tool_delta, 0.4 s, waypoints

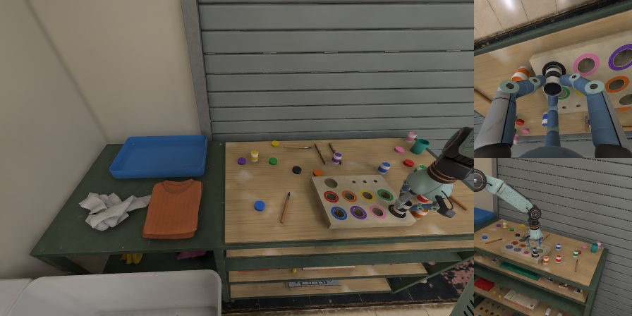R 537 527 350, 6 99 9, -74 -1 67, 27, tips 0 -21 146, 19 10 147, -18 10 147. Base. Camera 622, 0 69 73, 100 0 0

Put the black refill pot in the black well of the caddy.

R500501513500503500485t500509496i489493495m511493495 B500500500
